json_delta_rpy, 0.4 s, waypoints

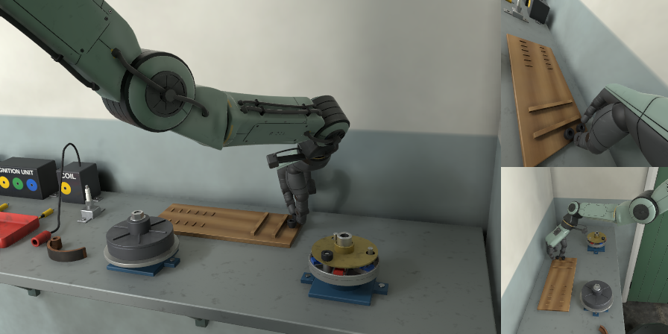R 644 -320 31, 6 -5 -100, 88 48 3, 11, tips 20 35 149, 21 78 150, 8 53 89, -14 49 80. Base. Camera -351 -447 493, 92 20 -34, 20 -98 -5

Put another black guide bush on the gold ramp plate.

{"arm": {"position": {"x": -0.2, "y": 0.2, "z": -0.2}, "grip": 0.05, "thumb": {"thumb_x": 0.0, "thumb_y": 5.0, "thumb_z": 0.0}, "index": {"index_x": 0.5, "index_y": -3.5, "index_z": 0.0}, "middle": {"middle_x": 0.0, "middle_y": 0.0, "middle_z": 0.1}, "ring": {"ring_x": 0.0, "ring_y": 0.0, "ring_z": 0.1}}, "base": {"forward": 0.1, "left": 0.0, "turn_left": 0.0}}
